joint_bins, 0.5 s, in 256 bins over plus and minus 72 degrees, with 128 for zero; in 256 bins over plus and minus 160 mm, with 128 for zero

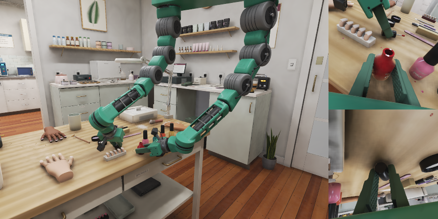R joints 3 16 20 34 33 -132 24, 371 -314 768, -57 -23 -79, 37 -93 0, 20. L joints -31 -3 25 34 109 -55 77, 364 -188 778, 14 -94 -32, -99 -15 0, 33. Torso joints 407. Base. Camera 992 327 1174, -84 -49 -24, -51 86 1

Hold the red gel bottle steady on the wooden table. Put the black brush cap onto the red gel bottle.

128 100 157 147 144 107 137 26 128 128 128 128 128 128 128 57 128 128 128 128
